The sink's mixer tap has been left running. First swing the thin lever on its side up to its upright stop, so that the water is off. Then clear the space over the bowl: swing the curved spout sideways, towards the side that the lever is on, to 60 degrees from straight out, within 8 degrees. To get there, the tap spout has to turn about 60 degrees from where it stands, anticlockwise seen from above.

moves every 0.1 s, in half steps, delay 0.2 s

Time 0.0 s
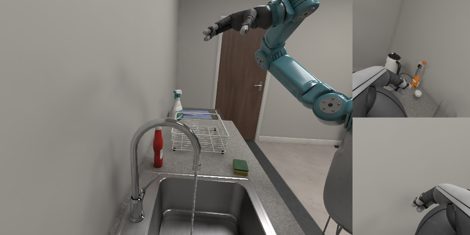C518 R528485387433548444437501577096t515488623i521606624m504606625e593497455 L598516288421550536536490593096t515512623i521394624m504394625e679522239

hold
R499514504t500506501i500494501m500494500
R495536511t500511501i500489501m500488500
R490564520504498501500t500511501i500488501m500488500
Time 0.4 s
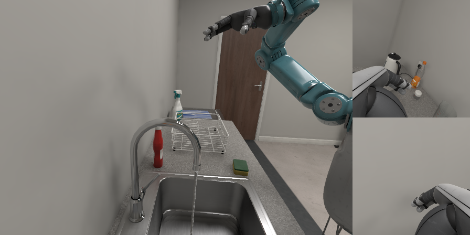C518 R528486387433548444437501577096t515489623i521604625m504605625e593498455 L598516288421550536536490593096t515512623i521394624m504394625e679522239

R486590527508494502500t500512500i500488500m500488500
R487588523510492503500t500512500i500489500m500488500
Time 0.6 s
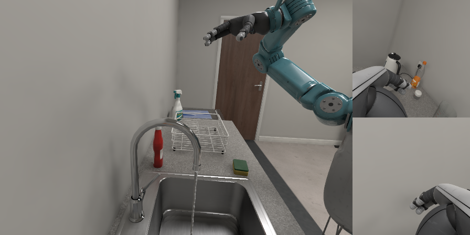C518 R527490388433548444436500577086t515496624i521597626m504598625e592501456 L598516288421550536536490593096t515512623i521394624m504394625e679522239

R491564512512492503500t500512500i500489500m500488500e460594503
R495544505512494503500t500512500i500489500m500488500e493548509
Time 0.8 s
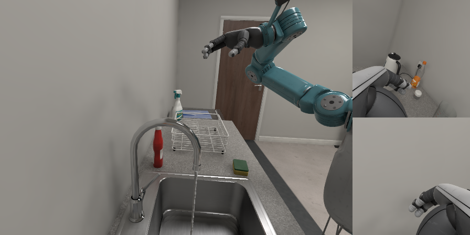C518 R526500392434550444434497575072t515503624i521589626m504591625e587512460 L598516288421550536536490593096t515512623i521394624m504394625e679522239

R498538506512494503500t500511500i500489500m500488500
R497540510512494501500t500510500i500489500m500489500
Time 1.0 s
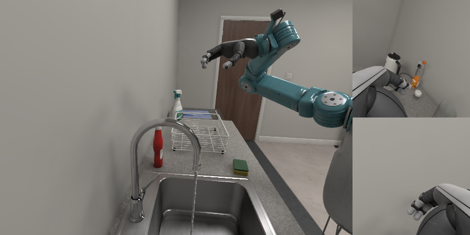C518 R525506392435551444432493573058t515510624i521583626m504583625e582523460 L597516288422550536536490593096t515512623i521394624m504394625e679522239

R494552515514492502500t500508500i500494500m500495500
R489578518519486505500t500502500i500496500m500496500
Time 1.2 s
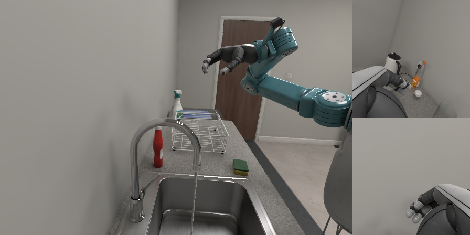C518 R525510393435552445430489571043t515517624i521576626m504576625e585525462 L598516288421550536536490593096t515512623i521394624m504394625e679522239

R488598520523482506500t500503500
R488608520527480507500t500502499i500496499
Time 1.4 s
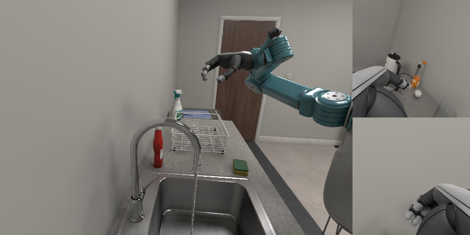C518 R524516394437555445428484568035t515522625i521571626m504572625e591524466 L597516288421550536536490593096t515512623i521394624m504394625e679522239

R485610517527480507500t500501500i500499500e556486513
R482610514528480505500t500501500
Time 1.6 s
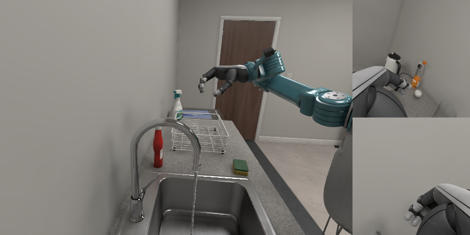C518 R523527397439558446424476561033t515522625i521570626m504570625e601523470 L598516288421550536536490593096t515512623i521394624m504394625e679522239

R485610508528480505500
R489610503527482507500i500501500
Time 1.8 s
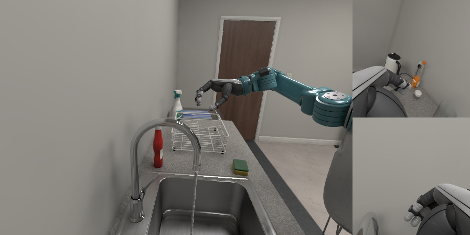C518 R521539398441562448421468552031t515523624i521569625m504570625e607522472 L598516288421550536536490593096t515512623i521394624m504394625e679522239

R487610501527482507500
R485610496529480508500
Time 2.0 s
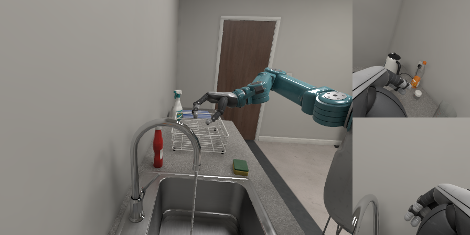C518 R519554399444566451418460540031t515524624i521569626m504570625e608524472 L598516288421550536536490593096t515512623i521394624m504394625e679522239

R484610491529480508500
R478608488529480508500
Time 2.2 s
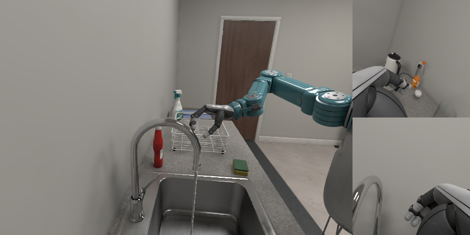C518 R518563399445569453417456533031t515524624i521570626m504570625e606525472 L598516288421550536536490593096t515512623i521394624m504394625e679522239

R473606486529480508500
R467606485529480508500
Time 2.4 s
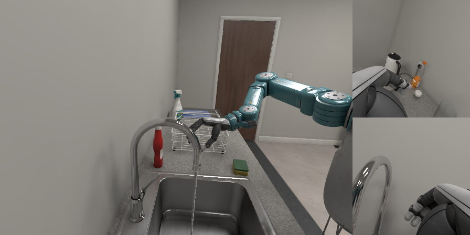C518 R516575398446572456416450521031t515524624i521570626m504570625e602528471 L598516288421550536536490593096t515512623i521394624m504394625e679522239

R464600482527480507500
R456592478527482507500
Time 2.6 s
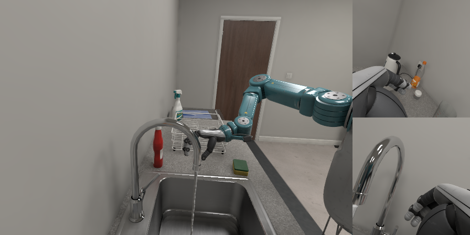C518 R513587397447575460416446509031t515524624i521570626m504570625e596531469 L598516288421550536536490593096t515512623i521394624m504394625e679522239

R454578479523484506500
R463554484517488505500
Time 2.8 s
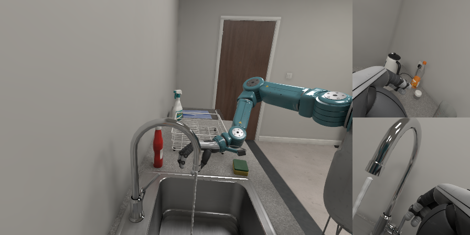C518 R509597395448577464418443498031t515524624i521570626m504570625e588535466 L598516288421550536536490593096t515512623i521394624m504394625e679522239

R478528490512494503500
R491510495
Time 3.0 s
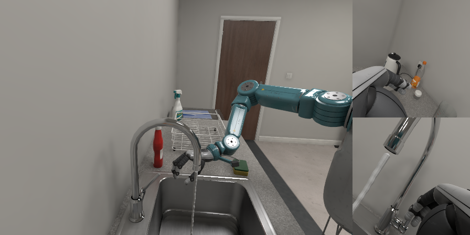C518 R504605393448579467419442488031t515524624i521570626m504570625e581538461 L597516288421550536536490593096t515512623i521394624m504394625e679522239

hold
R499500502500500500500
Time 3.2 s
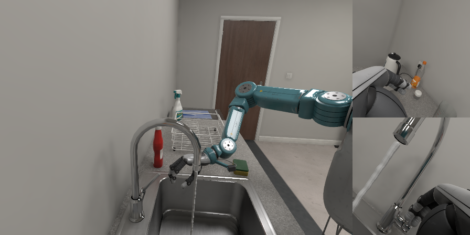C518 R502608392448579469420442485031t515524624i521570626m504570625e578540459 L598516288421550536536490593096t515512623i521394624m504394625e679522239

hold
hold
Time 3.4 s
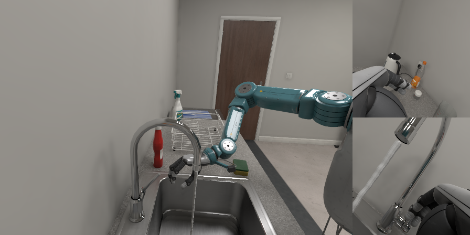C518 R502608392448579469420442485031t515524624i521570626m504570625e578540458 L598516288421550536536490593096t515512623i521394624m504394625e679522239

R479498502504496501500
R456494502510494503500
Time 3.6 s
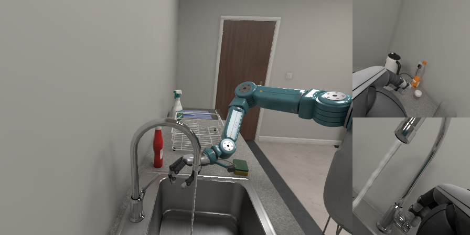C518 R502608392448579469420442485031t515524624i521570626m504570625e578540458 L598516288421550536536490593096t515512623i521394624m504394625e679522239

R441484503514492504500
R437476503515490504500
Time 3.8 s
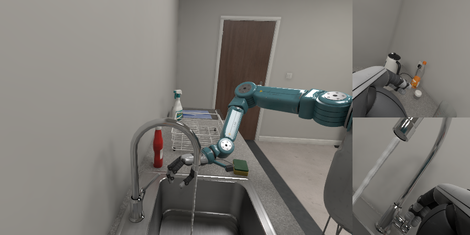C518 R499607392448580470421442482031t515524624i521570626m504570625e577540458 L598516288421550536536490593096t515512623i521394624m504394625e679522239

R434472505515490504500
R433478502514490504500m500507502
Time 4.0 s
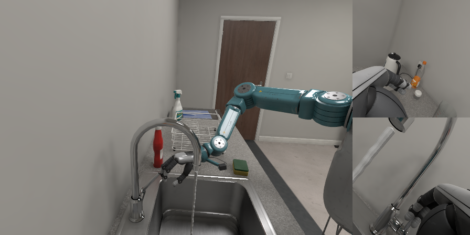C518 R493606393448581473422442476029t515524624i521570626m504565624e576540457 L598516288421550536536490593096t515512623i521394624m504394625e679522239

R440488500510492503500m500508502
R451494497m500509502
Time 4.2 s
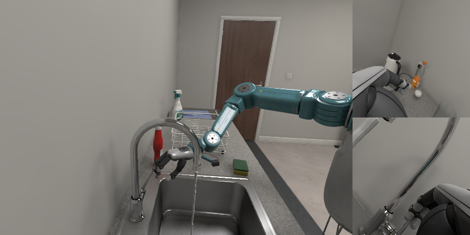C518 R487603394447581475424442471028t515524624i521570626m504564624e575540456 L598516288421550536536490593096t515512623i521394624m504394625e679522239

R464496494502498499500m500509502
R475498493m500510502
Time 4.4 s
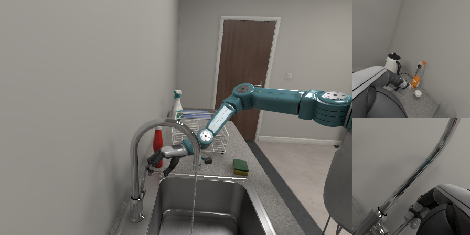C518 R481602395447581476426442467029t515524624i521570626m504566624e573541454 L598516288421550536536490593096t515512623i521394624m504394625e679522239

R483500493m500511502
Rm500512502
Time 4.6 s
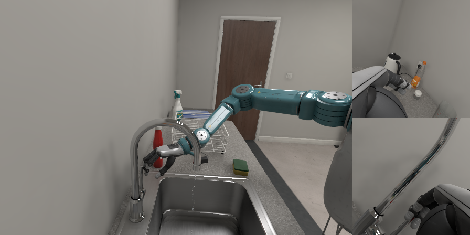C518 R477601395447582477425442467029t515524624i521570626m504565624e571542452 L598516288421550536536490593096t515512623i521394624m504394625e679522239

hold
Rm501514503
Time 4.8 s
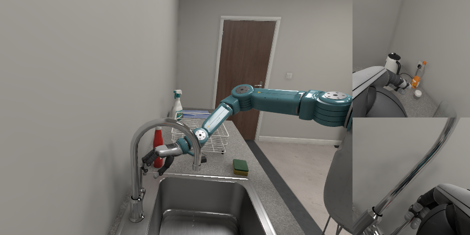C518 R477601395447582477425442467029t515524624i521570626m504565624e571542452 L598516288421550536536490593096t515512623i521394624m504394625e679522239

Rm501516503
R498498493
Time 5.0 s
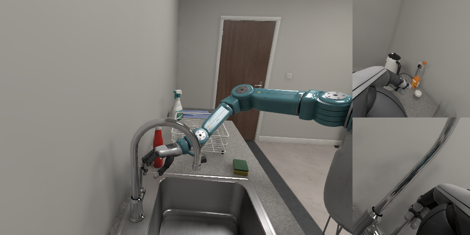C518 R477601395447582477425442467028t515524624i521570626m504565624e571542452 L598516288421550536536490593096t515512623i521394624m504394625e679522239

R515492492m500517503
R535478493501498498500m500517503
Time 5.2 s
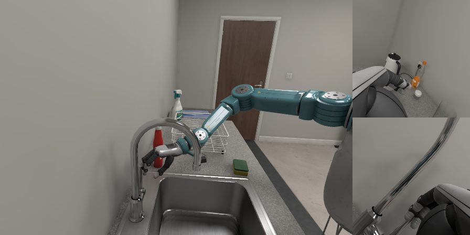C518 R477601395447582477425442467029t515524624i521570626m504566624e571542452 L598516288421550536536490593096t515512623i521394624m504394625e679522239

R564458495
R582444502503500497500m500500501
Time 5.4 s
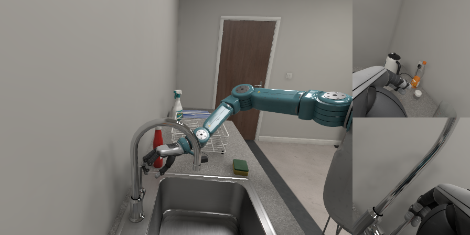C518 R479600395447582477425442467033t515524624i521570626m504573626e572541453 L597516288421550536536490593096t515512623i521394624m504394625e679522239

R584430504m500490499
R574420502501500496500m500489498
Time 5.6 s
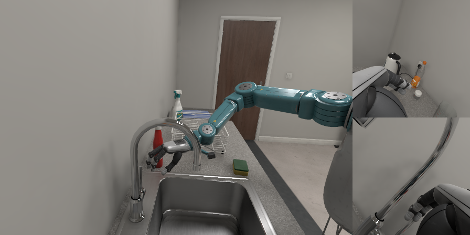C518 R487595394448582477425443467037t515524624i521570626m504582627e576539457 L597516288421550536536490593096t515512623i521394624m504394625e679522239

R562410500502500494500m500492498
R554404498
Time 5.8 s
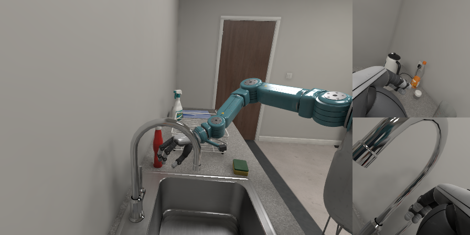C518 R495587395448583478424444467034t515524624i521570626m504576627e583535462 L598516288421550536536490593096t515512623i521394624m504394625e679522239

R546398498501500496500
R538396496501502496500e542442507
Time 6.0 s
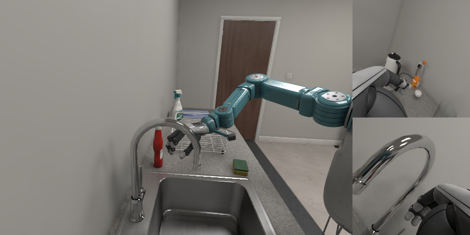C518 R501577395450584478423445467032t515524624i521570626m504571625e589530466 L598516288421550536536490593096t515512623i521394624m504394625e679522239

R535396485501504498500e532446498
R534400474501508498500e519452493
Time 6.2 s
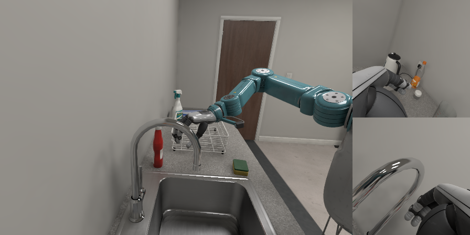C518 R506566395451584479422446467031t515524624i521570626m504570625e594524467 L598516288421550536536490593096t515512623i521394624m504394625e679522239

R533408457501512498500e492468485
R528418443500514500500e462490479
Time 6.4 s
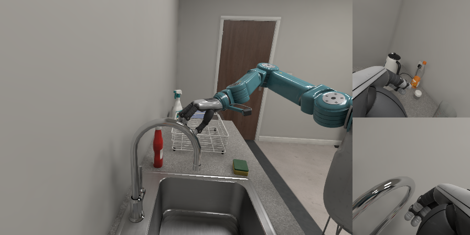C518 R510555393451585480421447468031t515524624i521570626m504570625e597518467 L598516288421550536536490593096t515512623i521394624m504394625e679522239

R519444439500512500500e439514473
R509468438500510500500e422536466
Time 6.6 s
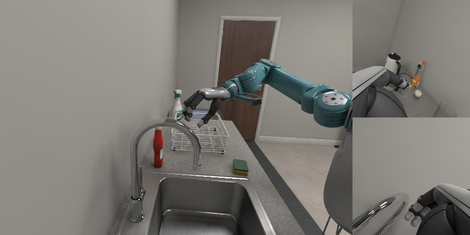C518 R513546388450585483420448472031t515524624i521570626m504570625e597514466 L598516288421550536536490593096t515512623i521394624m504394625e679522239

R503480437499508502500
R498488448499508502500e397610445
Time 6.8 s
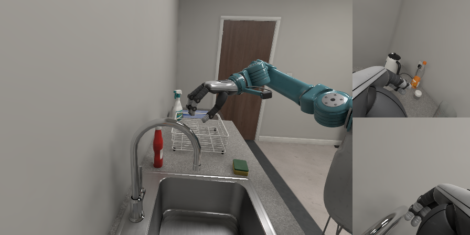C518 R515541382450585486418448475031t515524624i521570626m504570625e591515463 L598516288421550536536490593096t515512623i521394624m504394625e679522239

R493500465498508501500e403652430
R490512475498508499500e427636426
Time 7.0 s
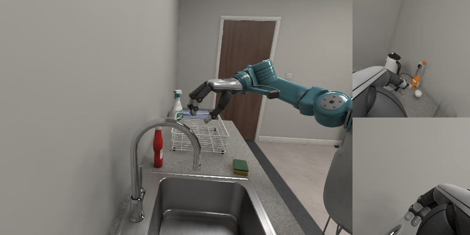C518 R515539375449585487418447477031t515524624i521570626m504570625e581521459 L598516288421550536536490593096t515512623i521394624m504394625e679522239

R491516473500506500500
R492514469502506501500
